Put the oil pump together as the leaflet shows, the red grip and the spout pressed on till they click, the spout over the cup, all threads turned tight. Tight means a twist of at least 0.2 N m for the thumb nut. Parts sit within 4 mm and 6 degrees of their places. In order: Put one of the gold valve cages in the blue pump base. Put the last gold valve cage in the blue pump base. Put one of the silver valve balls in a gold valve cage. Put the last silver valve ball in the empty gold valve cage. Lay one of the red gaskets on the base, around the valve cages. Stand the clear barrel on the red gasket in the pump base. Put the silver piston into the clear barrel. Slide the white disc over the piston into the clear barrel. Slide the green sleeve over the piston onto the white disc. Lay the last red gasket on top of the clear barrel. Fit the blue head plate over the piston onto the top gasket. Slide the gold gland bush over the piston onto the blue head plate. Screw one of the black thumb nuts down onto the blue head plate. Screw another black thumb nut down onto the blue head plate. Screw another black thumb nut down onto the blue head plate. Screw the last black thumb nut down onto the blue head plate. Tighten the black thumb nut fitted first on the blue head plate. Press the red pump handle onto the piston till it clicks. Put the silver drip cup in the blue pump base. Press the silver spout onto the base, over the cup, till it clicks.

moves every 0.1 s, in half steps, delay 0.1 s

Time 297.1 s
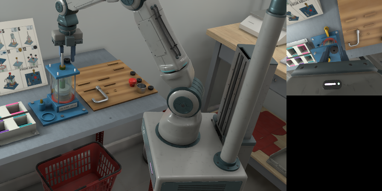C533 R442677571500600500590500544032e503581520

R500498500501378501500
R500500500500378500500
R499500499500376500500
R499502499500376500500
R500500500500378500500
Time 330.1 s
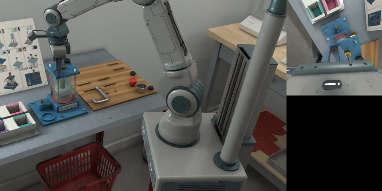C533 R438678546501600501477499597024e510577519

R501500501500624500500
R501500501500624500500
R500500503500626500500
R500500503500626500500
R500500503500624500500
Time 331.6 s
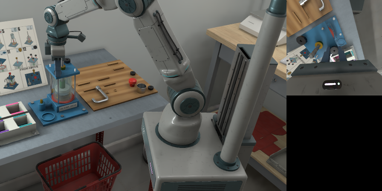C533 R437678546500600500526500403024e502580501

R503500503500578500500
R503500503500544500500
hold
hold
hold
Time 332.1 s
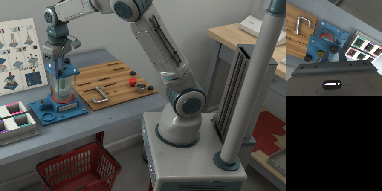C533 R437678546500600500458500409024e500581496

R503500503501474499510
R503500503501446499508
R500500500500412500500
R499500499500392500500
R500500500500380500500
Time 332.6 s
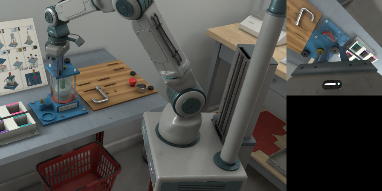C533 R438678547500600501489501401032e501580499

R500498500500380500500
R501500499500380500500
R499500499500378500500
R500500500500378500500
R500500500500378500500
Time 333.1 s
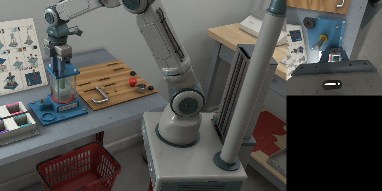C533 R438678546500600500580500441032e504578506

R500500500500380500500
R500500500500380500500
R500500500500380500500
R500500500500378500500
R501500499500378500500
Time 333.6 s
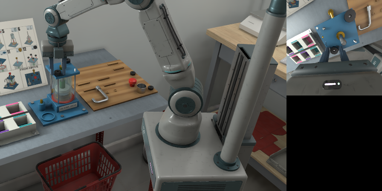C533 R437678547501600500595499530032e507577512

R500500500500378500500
R501500501500380500500
R501498501500380500500
R500500500500380500500
R500500500500378500500
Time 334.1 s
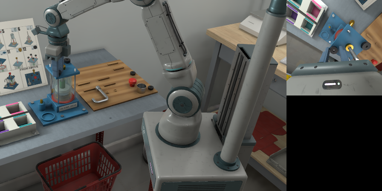C533 R438678547501600500511500599032e509577517

R500500500500378500500
R500500500500378500500
R500500500500380500500
R500500500500380500500
R500500500500380500500
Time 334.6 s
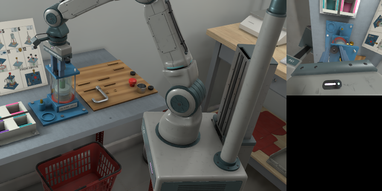C533 R438678546501600500426500567032e511577523

R500500500500382500500
R500500500500400500500
R500500500500428500500
R500500500500482500500
R501500499500536500486
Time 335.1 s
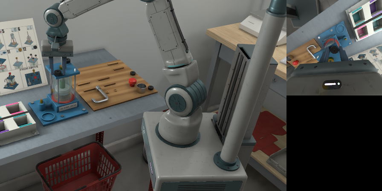C533 R438678547501600501404501474032e513577528

R500500500500582500500
R501500499500610500500
R501500499500622500500
R501500499500624500500
R500500500500622500500
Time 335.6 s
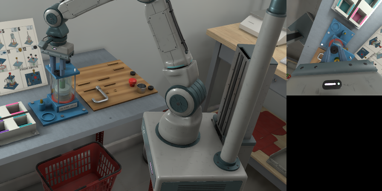C533 R438678547501600500408501539025e511577524

R500500500500622500500
R500500500500624500500
R500500500500624500500
R500500500500624500500
R499500501500622500500
